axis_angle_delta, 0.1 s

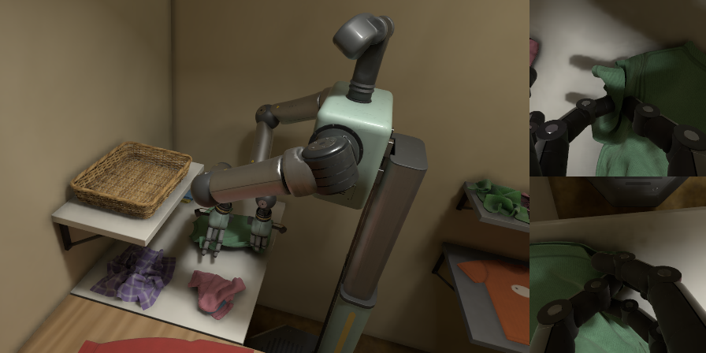R 274 -80 848, -1 -1 -100, -8 100 -1, 0, tips 0 -5 145, 23 -12 140, 0 11 148, -23 -10 140. L 460 -8 868, 25 15 -96, 50 -87 -1, 2, tips 0 12 143, 23 -77 145, 0 -8 145, -23 -77 145. Base. Camera 49 944 1833, 20 -82 -53, -94 -31 13

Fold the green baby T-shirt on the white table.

right position: -0.2 1.4 0.0; rotation: 0.33 0.94 -0.07 0.1; gripper: 0.1; thumb: 0.0 2.6 -1.8; index: 0.0 0.0 0.0; middle: 0.0 -2.3 -1.0; ring: 0.0 -0.1 -0.1
left position: -0.2 1.0 0.1; rotation: -0.02 -0.28 -0.96 1.7; gripper: 0.1; thumb: 0.0 -1.0 -0.4; index: 0.0 0.1 0.0; middle: 0.0 1.5 -0.7; ring: 0.0 0.1 0.0
base: 0.0 0.0 0.0
